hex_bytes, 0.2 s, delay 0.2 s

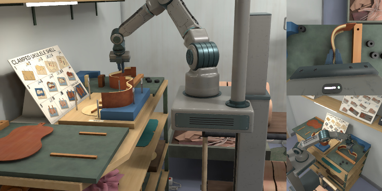R -140 386 1832, 2 92 38, 100 2 -10, 7. Base. Camera 1346, -1 28 96, 100 4 0

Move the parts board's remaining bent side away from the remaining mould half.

800800800800800800FFF800800800
